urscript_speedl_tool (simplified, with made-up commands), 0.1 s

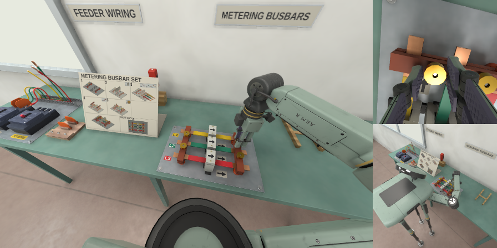R 226 423 328, 0 100 -1, 2 -1 -100, 32. Base. Head 12 45. Camera 501, 0 71 71, 100 0 0

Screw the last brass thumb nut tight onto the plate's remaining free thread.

speedl(in_tool([0.000, -0.001, -0.003, 0.01, 0.01, -2.16]), a=5)
rq_move(187)
set_base([0.000, 0.000, 0.00])
set_head([0.00, 0.00])
